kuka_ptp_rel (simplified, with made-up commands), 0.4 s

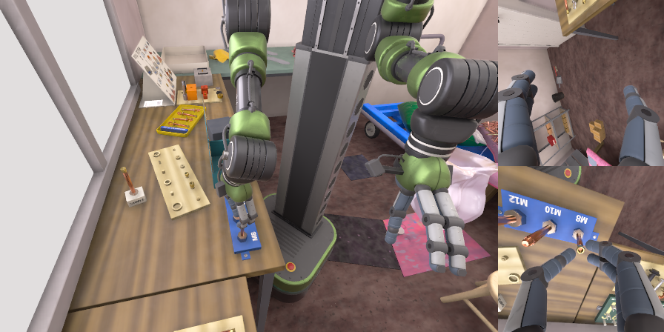R joints -42 26 44 -17 -101 -31, 432 69 119, -2 9 -100, 28 96 8, 15, tips 0 -17 145, 12 15 146, -12 16 146. L joints 29 -23 122 0 -94 1, 380 389 272, 62 35 -71, -61 -35 -71, 126, tips 0 75 145, 12 -74 147, -12 -74 147. Torso joints 843. Base. Camera 697 317 601, -58 -49 -65, -65 76 1

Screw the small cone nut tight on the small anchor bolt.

R: PTP_REL {A1 -3.20, A2 -7.93, A3 12.05, A4 -12.94, A5 19.75, A6 -39.78}
R: GRIP(15.0)
L: PTP_REL {A1 -0.01, A2 0.05, A3 -0.05, A4 0.00, A5 -0.01, A6 0.01}
